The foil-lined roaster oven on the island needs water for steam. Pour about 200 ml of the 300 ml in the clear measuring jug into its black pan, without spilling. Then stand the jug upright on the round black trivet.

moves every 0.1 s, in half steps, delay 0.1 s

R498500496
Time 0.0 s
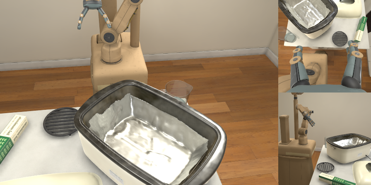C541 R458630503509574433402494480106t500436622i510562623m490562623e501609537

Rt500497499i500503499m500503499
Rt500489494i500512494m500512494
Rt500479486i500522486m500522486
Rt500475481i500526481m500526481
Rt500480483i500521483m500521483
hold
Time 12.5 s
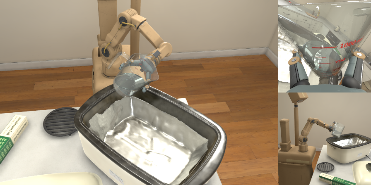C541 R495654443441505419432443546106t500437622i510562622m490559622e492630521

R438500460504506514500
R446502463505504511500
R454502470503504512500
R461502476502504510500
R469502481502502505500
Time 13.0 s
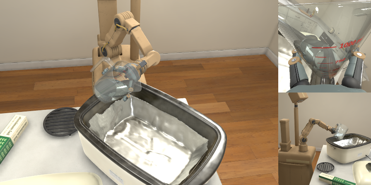C541 R481654433436500423442434548106t500437622i510562622m490559622e488631516

R477502484502500504500i500481505m500470504
R487500491
R495500498501500502500
hold
hold
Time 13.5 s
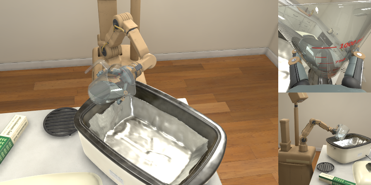C541 R478654431436500423444432547106t500437622i510562622m490559622e487631515

hold
hold
hold
R498498501
hold
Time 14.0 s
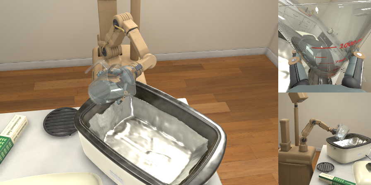C541 R478654431436500423444432547106t500437622i510562622m490559622e487631515

hold
R496500502503500507500
R496500502505498515500
R497498499506498517500
R497498499507498516500
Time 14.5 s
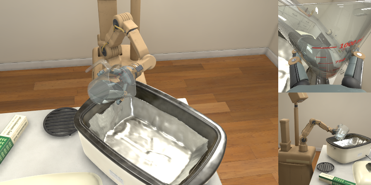C541 R478654431437496422451425544106t500437622i510562622m490559622e487631515

R498500501508498518500
R498498501507498521500i500482505m500469504
R497498499507498521500
R496500500508498518500
R496500500507500516500
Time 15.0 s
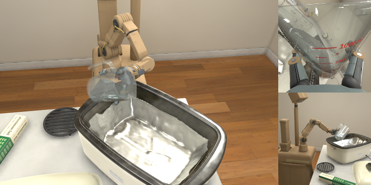C541 R478654432440491421464415538106t500437622i510562622m490559622e487631514

R497498499505500515500
R498498501504498514500
R498500501505498511500
R497498499505498511500
R497498499505500511500
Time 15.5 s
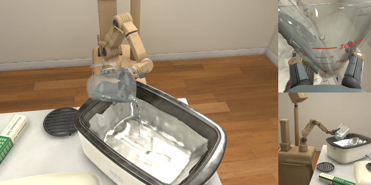C541 R478654432442487420475409533106t500437622i510562622m490559622e487631514

R497500499504500509500
R497500499503498507500i500483505m500468504
R498498501503498507500
R496498502503500507500
R496498500502500505500
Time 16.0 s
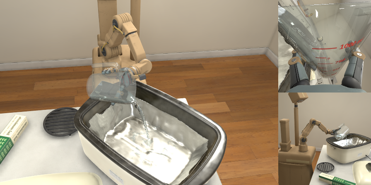C541 R478654432444485419482406530106t500437622i510562622m490559622e487631514

R497498499502500505500
R497500499502500505500
hold
R497498499501500502500
hold
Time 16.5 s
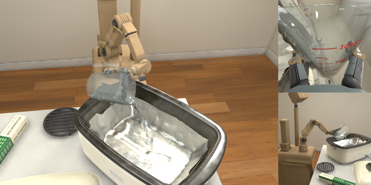C541 R478654432444484418486405528106t500437622i510562622m490559622e487631514

hold
hold
Ri500484504m500467503
hold
hold
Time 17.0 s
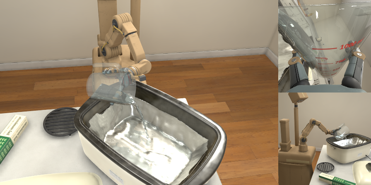C541 R478654432444484418486405528106t500437622i510562622m490559622e487631514

hold
hold
hold
hold
hold
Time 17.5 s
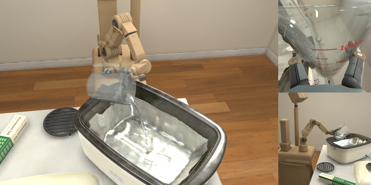C541 R478654432444484418486405528106t500437622i510562622m490559622e487631514

hold
R498498501497498493500
R500498500493498484500
R499498498490500478500
R497496499488500474500
